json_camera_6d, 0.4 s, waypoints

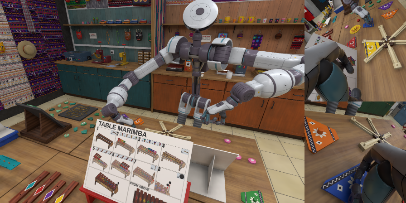R -188 247 1191, 0 91 42, 99 -6 14, 1, tips 24 41 133, 27 72 135, 9 53 89. L 359 141 911, 1 91 42, 100 1 -2, 24, tips 24 -27 133, 25 -89 135, 9 -54 93. Base. Camera 1536, 1 -90 -43
{"right": {"position": [-0.188, 0.247, 1.191], "rotation": [-0.152, -0.414, 0.898, 0.988, -0.065, 0.137], "gripper": 0.001, "thumb": [0.024, 0.041, 0.133], "index": [0.027, 0.072, 0.135], "middle": [0.009, 0.053, 0.089]}, "left": {"position": [0.359, 0.141, 0.911], "rotation": [0.023, -0.423, 0.906, 1.000, 0.005, -0.023], "gripper": 0.024, "thumb": [0.024, -0.027, 0.133], "index": [0.025, -0.089, 0.135], "middle": [0.009, -0.054, 0.093]}, "base": [0.000, 0.000, 0.000]}

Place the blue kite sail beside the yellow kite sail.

{"right": {"position": [-0.149, 0.198, 1.158], "rotation": [0.059, -0.415, 0.908, 0.998, 0.028, -0.052], "gripper": 0.000, "thumb": [0.024, 0.044, 0.132], "index": [0.027, 0.069, 0.134], "middle": [0.009, 0.054, 0.082]}, "left": {"position": [0.359, 0.141, 0.911], "rotation": [0.023, -0.423, 0.906, 1.000, 0.005, -0.023], "gripper": 0.024, "thumb": [0.024, -0.027, 0.133], "index": [0.025, -0.089, 0.136], "middle": [0.009, -0.054, 0.093]}, "base": [0.000, 0.000, 0.000]}
